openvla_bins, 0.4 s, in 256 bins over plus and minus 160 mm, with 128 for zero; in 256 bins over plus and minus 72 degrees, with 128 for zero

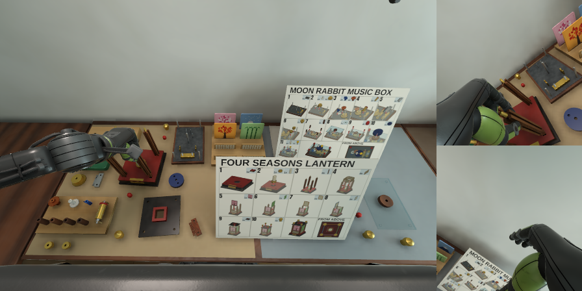R 290 -293 339, 0 58 82, 0 -82 58, 96, tips 15 -12 123, 21 106 124, 4 106 125, -13 107 122, -28 104 102. L -255 25 578, 0 52 85, -3 85 -52, 4, tips 17 -32 124, 17 -57 126, 7 -45 62, -10 -43 56, -22 -42 51. Base. Head 0 55. Camera 682, 0 -57 -82

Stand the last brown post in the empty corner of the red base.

128 128 128 128 128 128 255 128 128 128 128 128 128 128 128 128 128 128 128 128 128 128 127 129 129 128 128 128 0 128 128 128 128 128 128 128 128 128 128 128 128 128 128 128 128 128 128 128 128
